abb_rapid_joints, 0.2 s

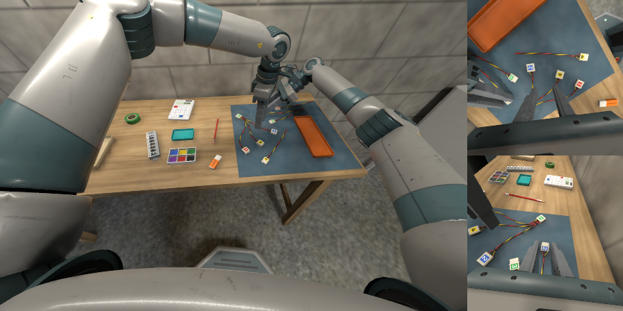R joints 76 22 -67 52 111 -80 108, 769 -72 860, -8 70 -70, 99 11 0, 32. L joints 110 4 -112 80 -66 75 141, 627 -59 910, 0 1 -100, -95 31 0, 40. Torso joints 595. Base. Camera 132 5 1313, 62 5 -79, 8 -100 0
T_ROB_R: MoveAbsJ [76.1,22.2,-66.5,52.2,111.1,-80.3,108.3], vmax, fine, tool0;
T_ROB_R: g_MoveTo 32.0;
T_ROB_L: MoveAbsJ [110.3,3.7,-111.8,80.1,-66.0,75.0,141.1], vmax, fine, tool0;
T_ROB_L: g_MoveTo 40.2;
Set_torso [594.5];
Set_base [0.0,0.0,0.0];

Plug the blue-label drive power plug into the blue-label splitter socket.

T_ROB_R: MoveAbsJ [76.0,22.2,-66.5,52.2,111.1,-80.3,108.3], vmax, fine, tool0;
Set_base [0.0,0.1,0.0];
